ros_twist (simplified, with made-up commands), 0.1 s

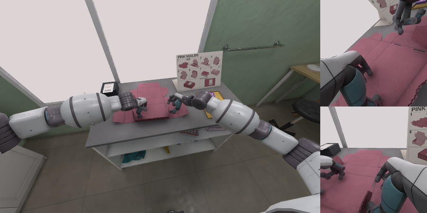R 694 -148 52, 0 58 -81, 100 -1 -1, 39, tips 21 17 144, 22 99 145, 8 54 93. L 707 45 14, 0 0 -100, -93 36 0, 38, tips 22 -18 143, 22 -99 145, 8 -54 93. Base. Head -8 49. Camera 200 -11 636, 66 -9 -75, -14 -99 0

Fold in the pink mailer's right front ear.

right_twist: {linear: {x: 0.001, y: 0.130, z: -0.020}, angular: {x: 0.00, y: 0.00, z: 0.00}}
right_gripper: {position: 0.038}
right_thumb: {thumb_x: 0.000, thumb_y: 0.000, thumb_z: 0.000}
right_index: {index_x: 0.000, index_y: 0.000, index_z: 0.000}
right_middle: {middle_x: 0.000, middle_y: 0.000, middle_z: 0.000}
left_twist: {linear: {x: 0.000, y: 0.000, z: 0.000}, angular: {x: 0.00, y: 0.00, z: 0.00}}
left_gripper: {position: 0.038}
left_thumb: {thumb_x: 0.000, thumb_y: 0.000, thumb_z: 0.000}
left_index: {index_x: 0.000, index_y: 0.000, index_z: 0.000}
left_middle: {middle_x: 0.000, middle_y: 0.000, middle_z: 0.000}
cmd_vel: {linear: {x: 0.000, y: 0.000}, angular: {z: 0.00}}
head: {pan: 0.00, tilt: 0.00}
